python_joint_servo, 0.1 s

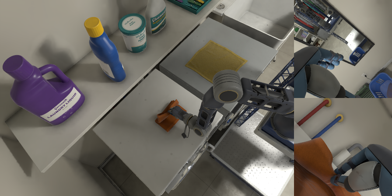R joints 61 67 13 113 36 -82 -10, 472 -627 58, 1 -62 -78, 1 -78 62, 0, tips 12 33 105, 14 46 106, 6 38 52, -8 36 46. L joints -14 -8 35 49 -24 111 36, 388 -51 776, 0 0 -100, -100 0 0, 81, tips 13 10 103, 18 -89 104, 3 -89 105, -11 -90 102. Torso joints 654. Camera 798 -366 1087, -26 -37 -89, -68 73 -10
right.servo_j([1.058, 1.167, 0.231, 1.972, 0.628, -1.431, -0.177])
right.gripper.move(0.000)
right.move_thumb(0.012, 0.033, 0.105)
right.move_index(0.014, 0.046, 0.106)
right.move_middle(0.006, 0.038, 0.052)
right.move_ring(-0.008, 0.036, 0.046)
left.servo_j([-0.245, -0.143, 0.619, 0.857, -0.427, 1.930, 0.629])
left.gripper.move(0.081)
left.move_thumb(0.013, 0.010, 0.103)
left.move_index(0.018, -0.089, 0.104)
left.move_middle(0.003, -0.089, 0.105)
left.move_ring(-0.011, -0.090, 0.102)
torso.move(0.654)

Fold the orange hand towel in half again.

right.servo_j([1.030, 1.201, 0.230, 1.992, 0.646, -1.497, -0.147])
right.move_thumb(0.016, 0.062, 0.089)
right.move_index(0.020, 0.014, 0.089)
right.move_ring(-0.008, 0.036, 0.047)
left.servo_j([-0.245, -0.144, 0.618, 0.859, -0.426, 1.929, 0.629])
